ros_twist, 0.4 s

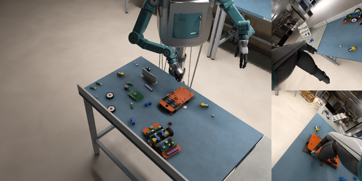R 358 -76 88, 3 3 -100, 86 51 4, 0, tips 15 36 124, 16 58 125, 6 44 66. L 467 279 327, 0 0 -100, -100 0 0, 96, tips 15 12 123, 21 -106 124, 4 -106 125. Base. Camera 1809 -462 1389, -72 4 -69, 6 100 0

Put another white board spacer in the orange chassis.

right_twist: {linear: {x: 0.228, y: 0.036, z: 0.032}, angular: {x: -0.01, y: 0.01, z: -0.46}}
right_gripper: {position: 0.000}
right_thumb: {thumb_x: 0.000, thumb_y: 0.000, thumb_z: 0.000}
right_index: {index_x: 0.000, index_y: 0.000, index_z: 0.000}
right_middle: {middle_x: 0.000, middle_y: 0.000, middle_z: -0.006}
left_twist: {linear: {x: 0.000, y: 0.000, z: 0.000}, angular: {x: 0.00, y: 0.00, z: 0.00}}
left_gripper: {position: 0.096}
left_thumb: {thumb_x: 0.000, thumb_y: 0.000, thumb_z: 0.000}
left_index: {index_x: 0.000, index_y: 0.000, index_z: 0.000}
left_middle: {middle_x: 0.000, middle_y: 0.000, middle_z: 0.000}
cmd_vel: {linear: {x: 0.000, y: 0.000}, angular: {z: 0.000}}
